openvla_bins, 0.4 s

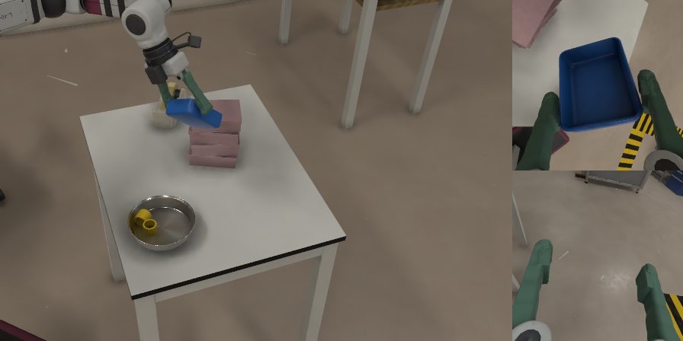R -448 414 893, 91 28 31, 4 68 -74, 100. L -145 -133 1313, 37 79 48, 76 3 -65, 90. Camera 1071, 5 -72 -69

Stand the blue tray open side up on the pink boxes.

128 128 128 128 128 128 255 139 104 156 176 160 129 208
